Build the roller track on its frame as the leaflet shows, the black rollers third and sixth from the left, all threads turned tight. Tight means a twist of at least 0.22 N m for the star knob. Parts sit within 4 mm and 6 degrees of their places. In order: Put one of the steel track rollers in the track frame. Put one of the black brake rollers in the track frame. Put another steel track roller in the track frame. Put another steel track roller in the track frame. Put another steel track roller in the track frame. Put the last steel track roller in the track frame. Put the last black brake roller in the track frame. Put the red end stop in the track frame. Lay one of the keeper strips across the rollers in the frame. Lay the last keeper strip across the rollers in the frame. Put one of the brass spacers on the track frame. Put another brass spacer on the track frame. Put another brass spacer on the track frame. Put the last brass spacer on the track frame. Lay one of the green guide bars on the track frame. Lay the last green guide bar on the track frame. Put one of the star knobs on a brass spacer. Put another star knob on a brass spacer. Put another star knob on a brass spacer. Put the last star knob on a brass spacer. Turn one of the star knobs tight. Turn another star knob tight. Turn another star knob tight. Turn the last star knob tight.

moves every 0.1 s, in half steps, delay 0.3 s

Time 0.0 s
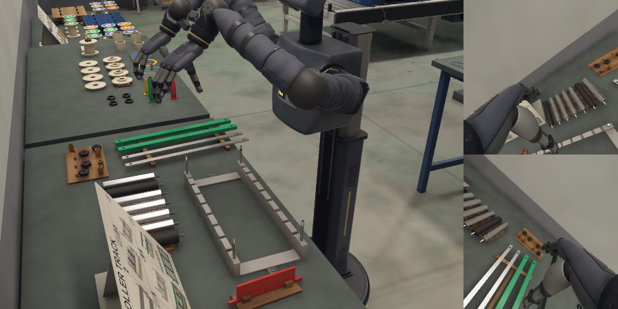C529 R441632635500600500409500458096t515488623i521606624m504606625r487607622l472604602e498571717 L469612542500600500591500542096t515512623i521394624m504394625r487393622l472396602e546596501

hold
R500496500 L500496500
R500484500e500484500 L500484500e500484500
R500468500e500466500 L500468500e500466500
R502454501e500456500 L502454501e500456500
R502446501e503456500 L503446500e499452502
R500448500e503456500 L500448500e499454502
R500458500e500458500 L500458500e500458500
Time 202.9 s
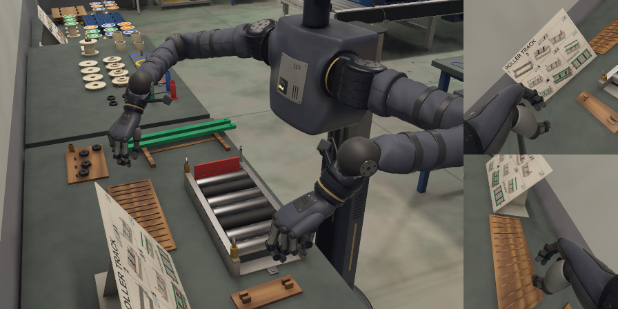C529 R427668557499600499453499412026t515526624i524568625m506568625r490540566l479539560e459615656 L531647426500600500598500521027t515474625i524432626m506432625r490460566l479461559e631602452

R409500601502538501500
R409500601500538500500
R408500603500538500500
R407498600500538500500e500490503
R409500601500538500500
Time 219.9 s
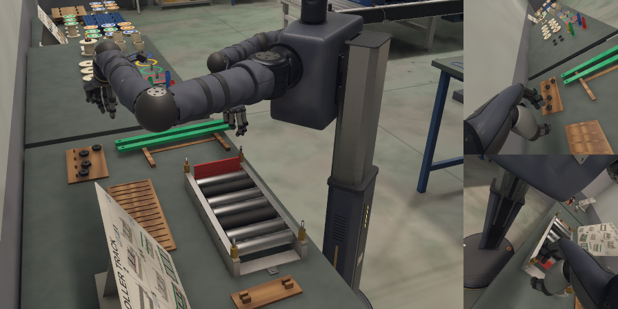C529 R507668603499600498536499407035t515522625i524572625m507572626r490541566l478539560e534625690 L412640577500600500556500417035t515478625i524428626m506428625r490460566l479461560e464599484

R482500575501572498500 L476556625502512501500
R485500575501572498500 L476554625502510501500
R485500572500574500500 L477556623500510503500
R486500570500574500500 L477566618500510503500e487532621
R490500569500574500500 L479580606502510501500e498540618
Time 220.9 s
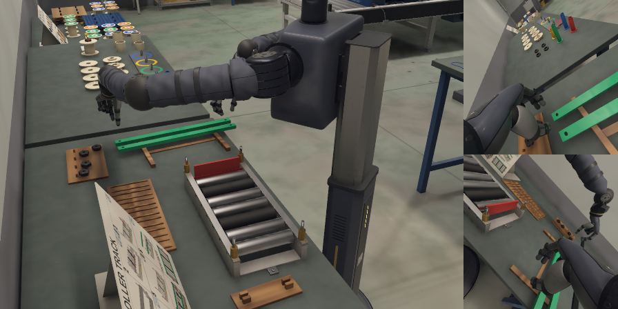C529 R498669643499600500414499449035t515522625i524572625m507572626r490541566l478539560e575621712 L401677639501600499539499408035t515478625i524428626m506428625r490460566l479461560e445614545

R500500558500574500500 L498512499
R500500558501574498500e491508498 L500500500502500501500
R501502557501574498500
R501502557501574498500
R502504555501574498500
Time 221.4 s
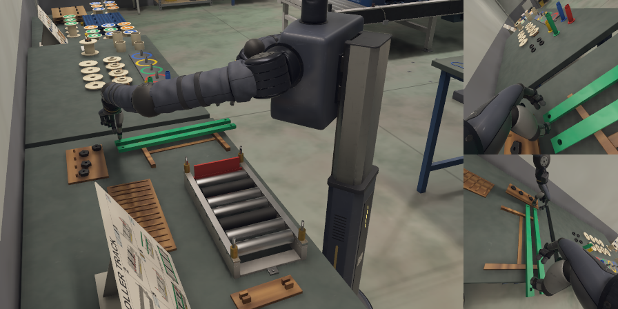C529 R498668659499600500401499516036t515522625i524572625m507572626r490541566l478539560e582624712 L400690641500600499539499408035t515478625i524428626m506428625r490460566l479461560e448622553

R502512555501574498500
R504528554500572497500e471522488
R502560549500564497500e479530484
R501588538501552498500e487542481
R503588521501530498500
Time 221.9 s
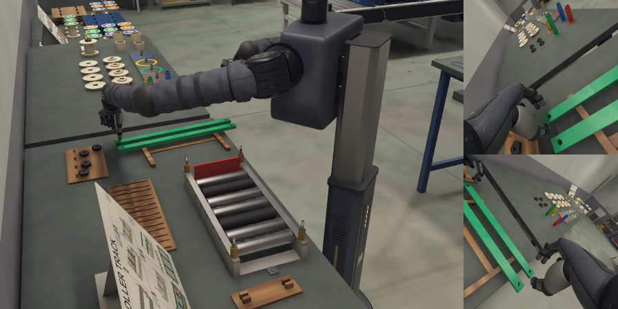C529 R498670675499600500434499575036t515522625i524572625m507572626r490541566l478539560e577628710 L400690641500600500539500408035t515478625i524428626m506428625r490460566l479461560e448622552

R502566507501512498500
R500534500
R501512498
hold
hold
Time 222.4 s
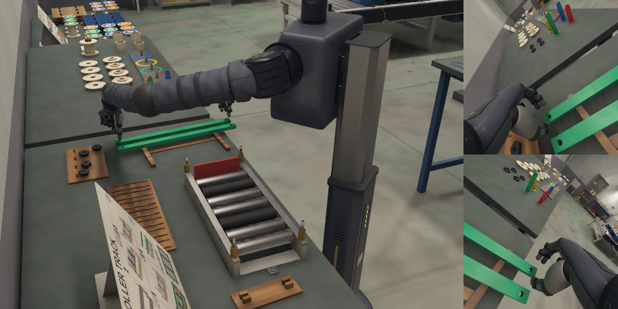C529 R498689682501600500462500592036t515521625i524572625m507572626r490541566l478539560e574637706 L400690641500600500539500408035t515478625i524428626m506428625r490460566l479461560e448622552

hold
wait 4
Re496486507
Re488468514
Re483454517 L500498500
Re478450516
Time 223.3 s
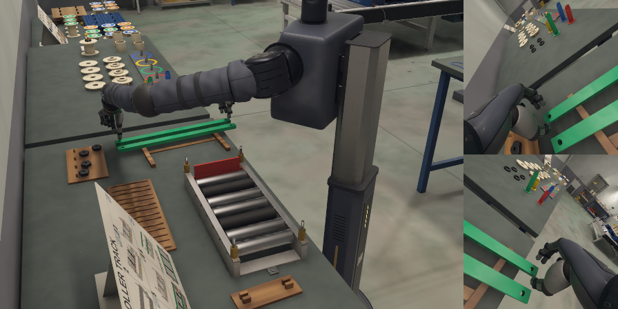C529 R498690682500600500461500592036t515521625i524572625m507572626r490541566l478539560e574638705 L400690641500600500539500408035t515478625i524428626m506428625r490460566l479461560e448622552

Re480452514
Re479454511
Re478450510
hold
L500500500
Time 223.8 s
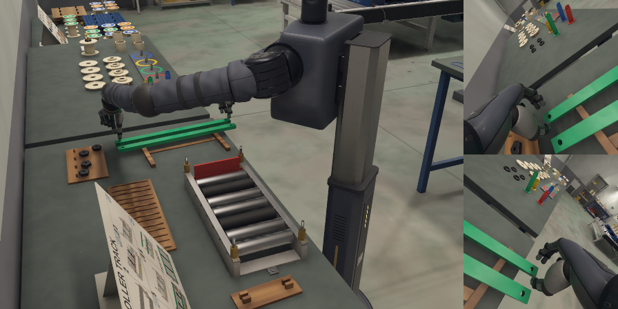C529 R498690682500600501462500592036t515521625i524572625m507572626r490541566l478539560e570627709 L400690641500600500539500408035t515478625i524428626m506428625r490460566l479461560e448622552

R500500500
L502500501
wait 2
R499514502e497498500 L501514498
R497530503499498502500 L500532497500498500500
R496538502 L500542497
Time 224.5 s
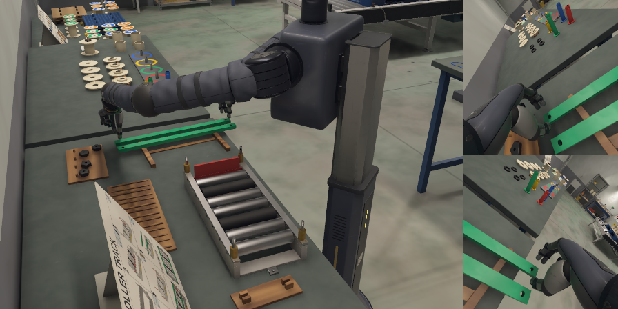C529 R498690682500600500462500592036t515521625i524572625m507572626r490541566l478539560e567620710 L400690641500600500539500408035t515478625i524428626m506428625r490460566l479461560e448622553

R499540502 L501540498
R499526502 L500526500
hold
hold
hold
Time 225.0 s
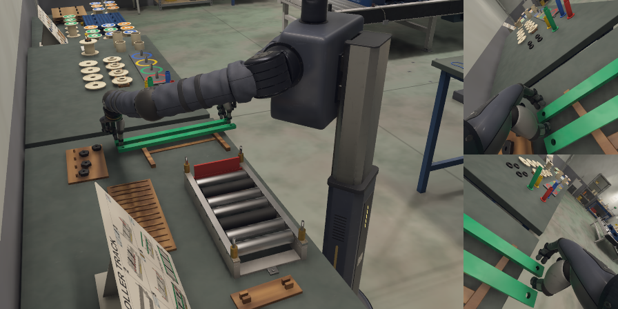C529 R498697683500600500461500592036t515521625i524572625m507572626r490541566l478539560e566623709 L400697641500600500539500408035t515478625i524428626m506428625r490460566l479461560e449626554

hold
R500500500t500504500i500497500m500497500 Lt500495500i500504500m500503500
Rt500507500i500495500m500494500 Lt500492500i500506500m500505500
Ri500495500 Li500506500m500505500
Rt500506500i500495500m500494500 Lt500494500i500507500m500505500
Rt500505500i500495500m500494500 Lt500495500i500507500m500505500
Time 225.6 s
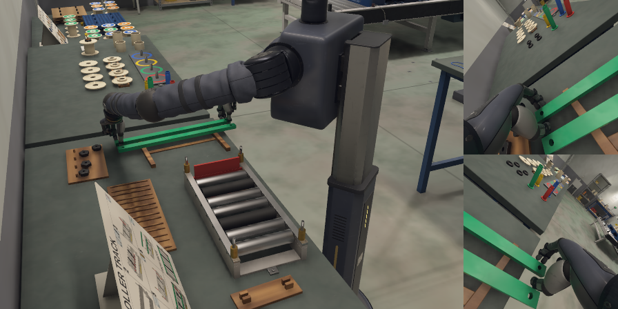C529 R498698683500600500461500592034t515522625i524572625m507571626r490541566l478539560e566624709 L400699641500600500539500408034t515478625i524429626m506429625r490460566l479461560e450627555

Rt500505500i500495500m500499500 Lt500500499i500501500m500505500
Rt500502499i499499500m500498499 Lt500496499i500504499m500501500
Rt501507498i499497499m499495498r500500499l501501499 Lt501489497i499506498m500502498r500500499l500500499
Rt501512496i499495498m499492497r500500497l501501497 Lt502483495i499508497m500504497r500500497l500500497
Rt501516496i499493498m499491497 Lt502482495i498509497m500506497
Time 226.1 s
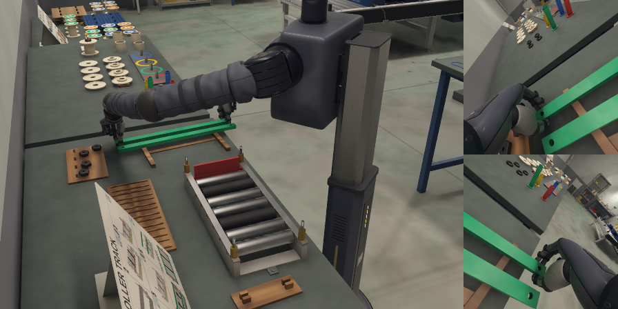C529 R498698683500600500461500592021t515529625i524565626m507565626r490541566l478539560e566624709 L400698641500600500539500408021t515472625i524436627m506436626r490460566l479461560e450627555

R500498500m500492497r500500497l501500497 L501498498r500500497
R500476500t501515496r500500497l500500498 L500476500i498510497r500500497l501499498
R500444500l500500498 L500444500t501484495l501499498
R501406498i499493498r500500497l500500498e507454514 L500406500r500500497l501499498
R501380498e504440514 L501378498r500499497l500500498
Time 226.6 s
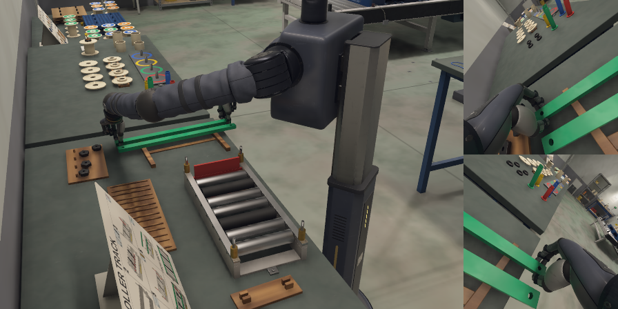C529 R498697683500600500461500592019t515530625i524564625m507564626r490541562l479539556e566623709 L400697641500600500539500408019t515470625i524436626m507436625r490460562l479460556e449626554

R501388498r500501497l500501498e504444511 L501386498
R501416498 L501416498i499510497r500499497l500500498
R499454502 L500456500
R499484502r499501498l500501498 L499484502
Lr500499499l500499499
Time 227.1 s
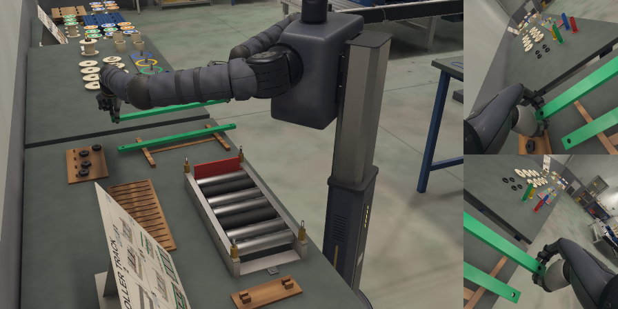C529 R498672682499600500461500592019t515530625i524564625m507564626r490541558l479540553e568612712 L400673640499600500540500408019t515470624i524436626m507436625r490459559l479460553e446614549

hold
hold
Lr500498499 B497500504
B490500513
B481500526
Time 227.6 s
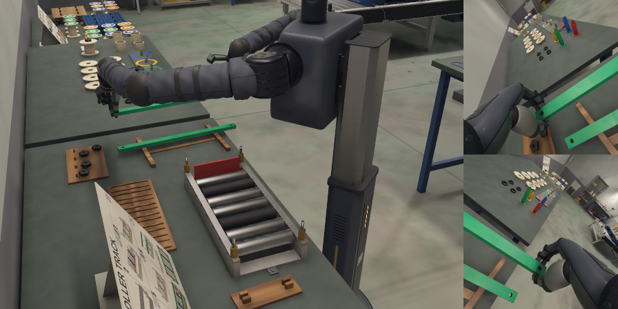C529 R497668683500600500461500592019t515530625i524564625m507564626r490542556l478541551e568610713 L400669641500600500540500408019t515470624i524436626m507436625r490458556l478459552e445612548

L504496493 B472499537
R504494493 B464498548
L505494491 B457498556
L502496494 B451497562
R503498500 B447497569
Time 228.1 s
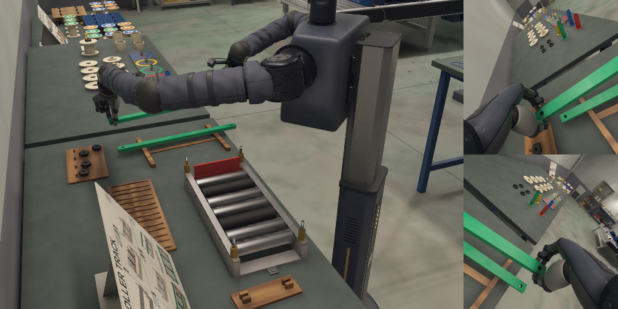C529 R496669671500600499453501588019t515530625i524564625m507564626r490542556l478541551e565610708 L403669621500600499547499412019t515470624i524436626m507436625r490457556l478458551e454612536

B444496574
B441496576
R501498498 B440496577
L503498500 B441496577
B443496576
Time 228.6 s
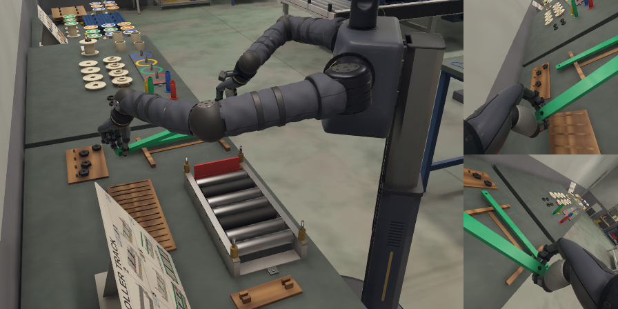C529 R501669632500600500430500571019t515530625i524564625m507564626r490542556l478541551e555610686 L426669557500600500570500429019t515470624i524436626m507436625r490457556l478458551e502612488

B445496571
R500502503 B450497564
B456497557
B462498549
L496500505 B469498538
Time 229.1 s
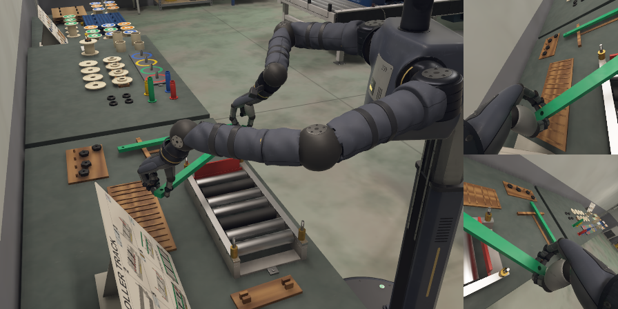C529 R514668600500600500414500551019t515530625i524564625m507564626r490542556l478541551e553610668 L461669508500600500586500449019t515470624i524436626m507436625r490457556l478458551e547612463

R497500503 B478499527
B487499517
R496502505 L493502505
hold
hold
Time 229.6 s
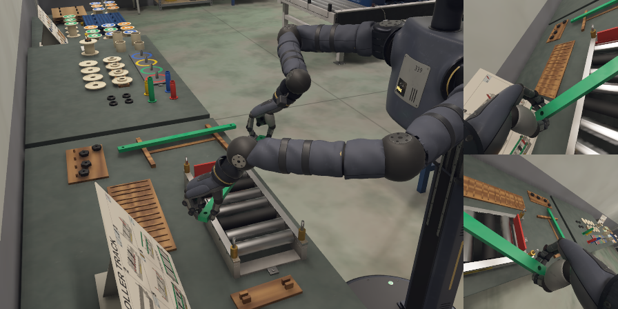C529 R527668583500600500407500537019t515530625i524564625m507564626r490542556l478541551e555610655 L488668485500600500593500463019t515470624i524436626m507436625r490457556l478458551e583612451

L500500500
hold
hold
Lt502485496l500500499
hold
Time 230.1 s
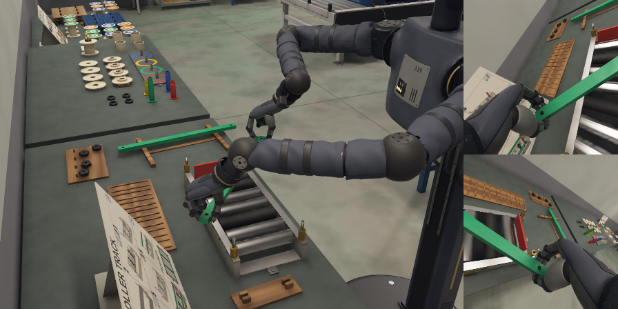C529 R527669583500600500407500537019t515530625i524564625m507564626r490542556l478541551e555610654 L487669484500600500593500463019t515470624i524436626m507436625r490457556l478458551e585612451

hold
hold
R495498509500488500500 L532498496500490500500 B500500500
R486498519500478500500 L563498492500478500500
R482498521500474500500 L580498493500472500500
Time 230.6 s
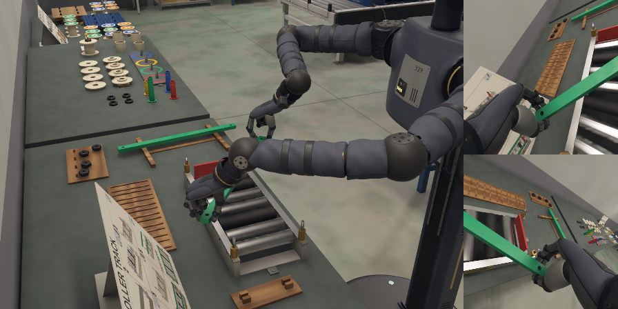C529 R527669583500600500407500537019t515530625i524564625m507564626r490542556l478541551e555610654 L488669484500600500593500463019t515470625i524436626m507436625r490457556l478458551e585612451

R480498520499472502500 L585498494500472500500
R477498517499470502500 L585498497500470500500
R477498514500470500500 L584500502501470498500
R477498511500470500500 L584500504501470498500e543494469
R478500507499470502500 L584500507501470498500e538494475
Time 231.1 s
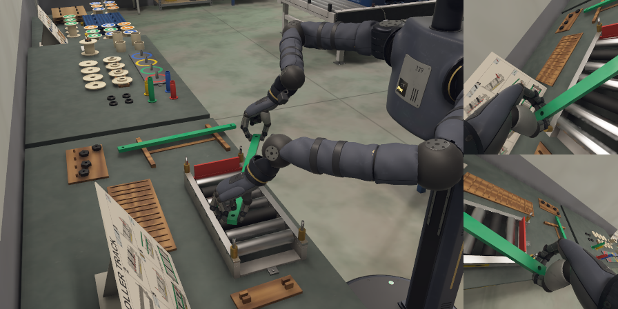C529 R522669588500600500401500516019t515530625i524564625m507564626r490542556l478541551e560608662 L506669482499600499599500484019t515470625i524436626m507436625r490457556l478458550e597609439

R478500504499472502500 L586500511500472500500
R477498501500472500500 L586500514498472499500
R477498499500470500500 L583500517500470497500
R477500496499472502500 L581502517500472497500
R483506495499476502500e502492501 L568508517500476497500
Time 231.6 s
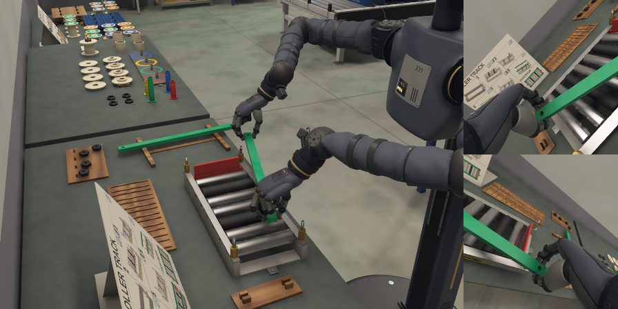C529 R516669590500600500401500488019t515530625i524564625m507564626r490542556l478541551e566607669 L529669484499600500599501512019t515470625i524436626m507436625r490457556l478458550e609609430

R488512495500482500500 L551514515500482497500
R493508496500490500500 L529510509501490498500
hold
hold
L500500500498500499500
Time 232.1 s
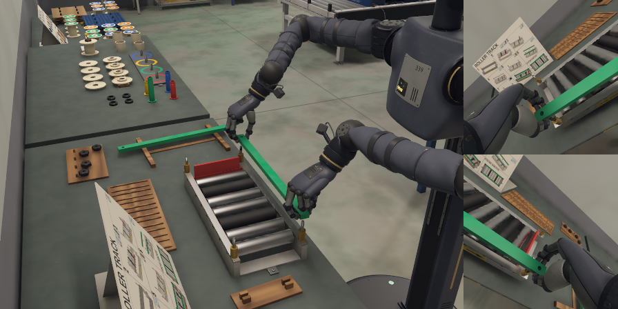C529 R511670589500600500406500467019t515530625i524564625m507564626r490542556l478541551e567605670 L546670488499600500594501533019t515470625i524436626m507436625r490457556l478458550e613612428

hold
hold
R500510500 L498512499e496496502
R500522497 L498524499e497506503
R500524497 L498526499e499508502
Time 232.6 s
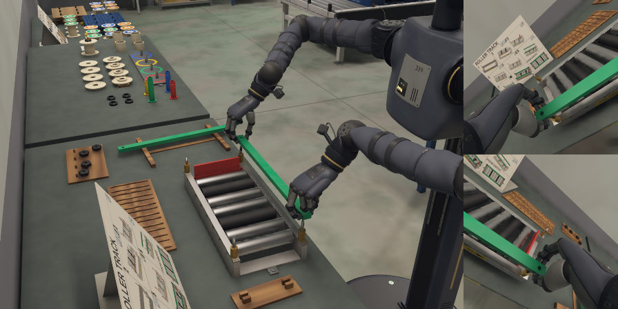C529 R511670589500600500406500466019t515530625i524564625m507564626r490542556l478541551e567605670 L547670489500600500594500534019t515470625i524436626m507436625r490457556l478458550e613612429

R498518499 L500520500e500506500
R500510500 L500510500e500504500
Le500502500
hold
hold
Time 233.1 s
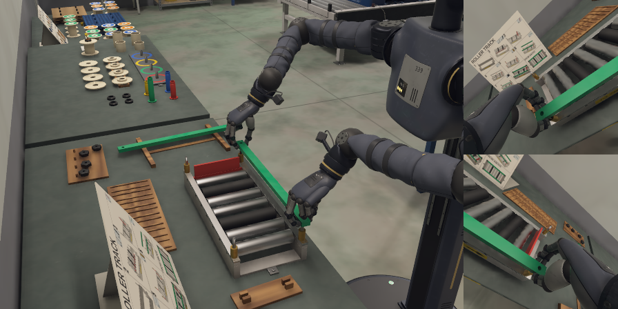C529 R510675588500600500406500467019t515530625i524564625m507564626r490542556l478541551e566607669 L546676488500600500594500534019t515470625i524436626m507436625r490457556l478458550e613613429

R501506498 L500504500
R501514498 L502512501
R501516498 L502516501
R500512500 L500514500
hold
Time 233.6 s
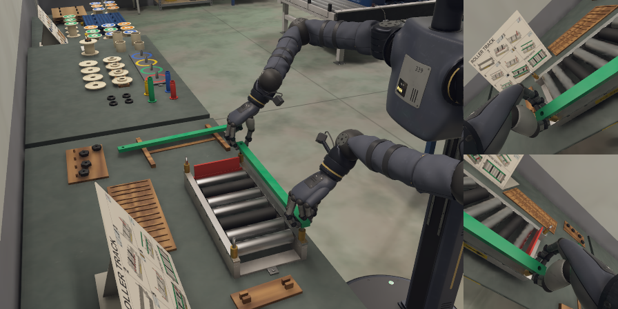C529 R511676588500600500406500466019t515530625i524564625m507564626r490542556l478541551e566608669 L546677488500600500594500534019t515470625i524436626m507436625r490457556l478458550e613614429

R503502500
hold
R500500500
R500502500 L502500501
R500510500 L502510501
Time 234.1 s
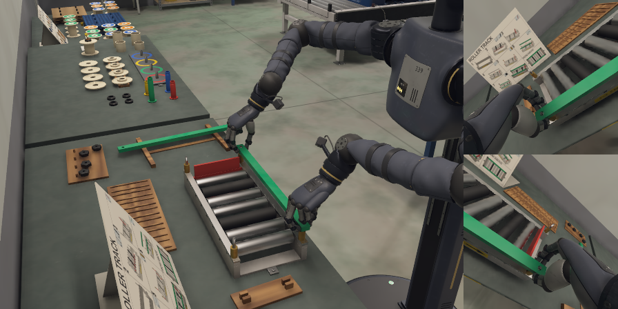C529 R511679588500600500406500466019t515530625i524564625m507564626r490542556l478541551e566609669 L546679488500600500594500534019t515470625i524436626m507436625r490457556l478458550e613615429

R500516500 L502518501
R500512500 L502514501
hold
hold
hold
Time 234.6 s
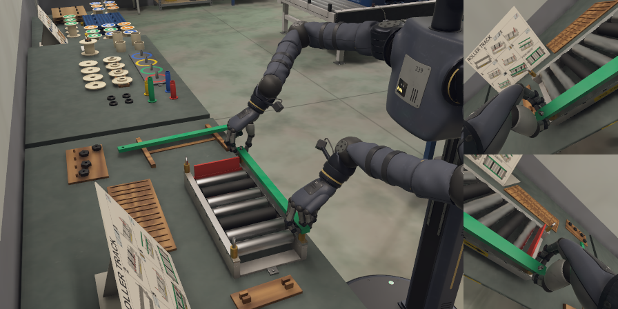C529 R511681588500600500406500466019t515530625i524564625m507564626r490542556l478541551e566610668 L547681488500600500594500534019t515470625i524436626m507436625r490457556l478458550e613616430

Rt500508498i500497499m499496499 Lt501492498i499505499m500503499
R501500498t501500500i500499500m500499500 Lt499500500i500501500m500501500
Rt500498500i500502500m500501500 Lt500502500i500498500m500498500
Rt500497500i500503500m500503500 Lt500503500i500497500m500497500
Rt500497500i500504500m500504500 Lt500503500i500496500m500496500
Rt500495500i500505500m500506500r500499502l500499501 Lt500506500i500494500m500494500r500501502l500501501
Rm500504499r501497503l501497503 Lt500504500m500497500r500504504l501502505
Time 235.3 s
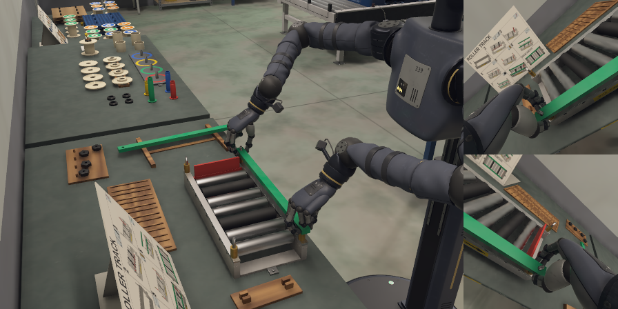C529 R511681588500600500406500466023t514528625i524565625m507565626r490542556l478541551e566610668 L547682489500600500594500534023t515472625i524435626m507434625r490457556l478458550e613616430

Rr500499506l501498505 Li500498499r500501505l501501504
Rt501499500 Lr500501503l501502504
Rr500499503 Lr499499505l500501504
Rr500500502l500501503
Rr500500502 Ll500499503
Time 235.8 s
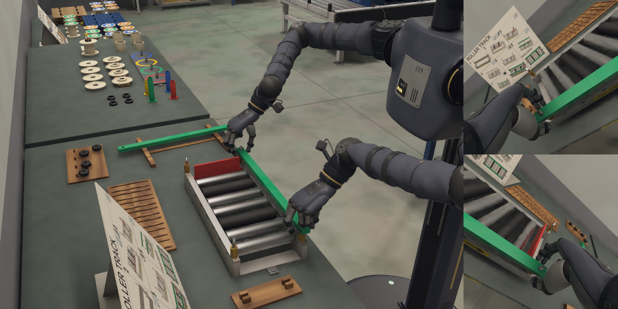C529 R511681588500600500406500466033t514523625i524571625m506571625r490540561l479539555e566610668 L547682489500600500594500534033t514477625i524429625m507429625r490459560l479460555e613616430

Rr500500502l500500502 Lr500500502l501500502
Rr500500502l500500501
Rr500500502l500500501
R500486500l501500501 L500486500r500501501
R500462500 L500462500
R502444501 L501446498
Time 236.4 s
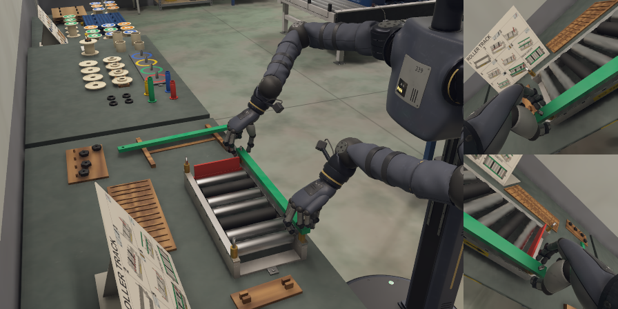C529 R511681588500600500406500466033t515523625i524571625m506571625r490540564l478539558e566610668 L547682489500600500594500534033t514477625i524429625m507430625r490459565l479461559e613616430

R502440501 L501442498
R500456500e502478504 L502456501
R498480499e500484503 L499478502
hold
hold
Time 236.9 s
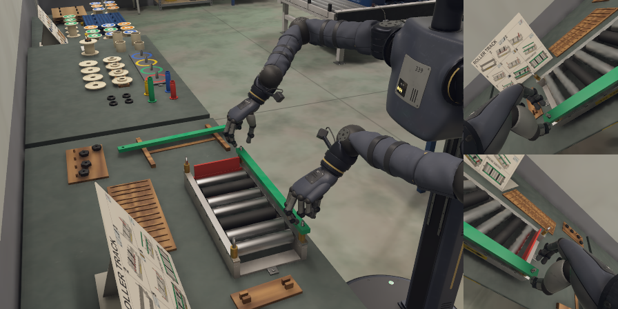C529 R511671588500600500406500466033t515523625i524571625m506571625r490540566l479539559e567607670 L547672488500600500594500534033t514477625i524429625m507430625r490460566l479461560e614612428

hold
B503500497
B510500489
B521500477
R495504503 B532499464
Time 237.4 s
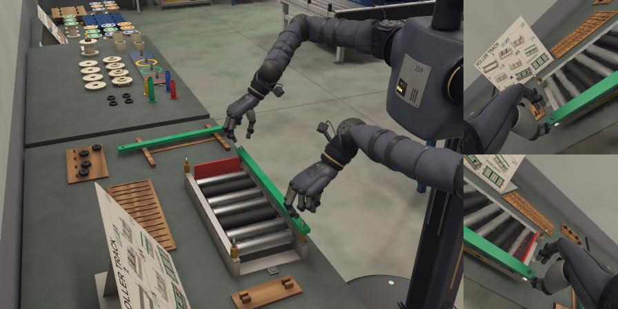C529 R511669588500600500406500466033t515523625i524571625m506571625r490540566l479539559e566605670 L547669488500600500594500534033t514477625i524429625m507430625r490460566l479461560e613611428

L490504502 B542498453
B551498445
R497502503 B557497439
L499500502 B562496431
B565496427
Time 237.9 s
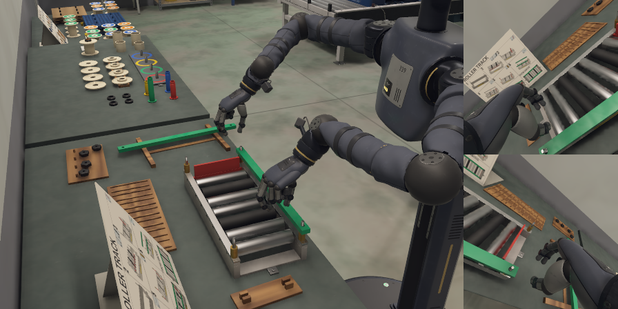C529 R502668601500600500403500477033t515523625i524571625m506571625r490540566l479539559e566605677 L527669498499600500597501524033t514477625i524429625m507430625r490460566l479461560e586611431

B567496427
L499500504 B566496427
B563496430
B557496436
B551497443
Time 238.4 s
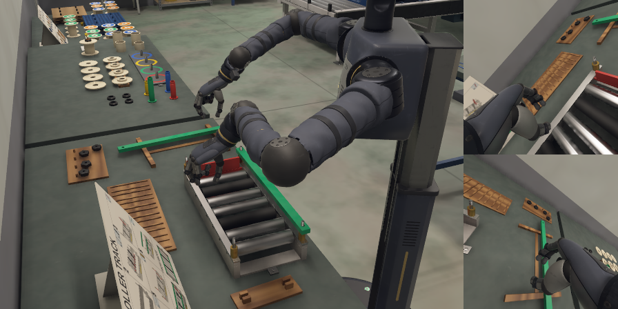C529 R483669636500600500400500502033t515523625i524571625m506571625r490540566l479539559e565605693 L481669530500600500600500498033t514477625i524429625m507430625r490460566l479461560e522611450

B543498454
L504498495 B534498464
B523499474
R504496495 B512499488
R504496493 L505496494
